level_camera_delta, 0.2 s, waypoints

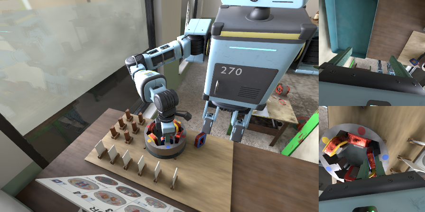R 8 524 424, 0 100 -1, 12 -1 -99, 19. L 556 246 102, 0 100 0, -92 0 39, 110. Base. Camera 1474, -3 63 78, 100 5 0

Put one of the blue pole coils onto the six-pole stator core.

R500499495500500500491 L500500500 B500500500
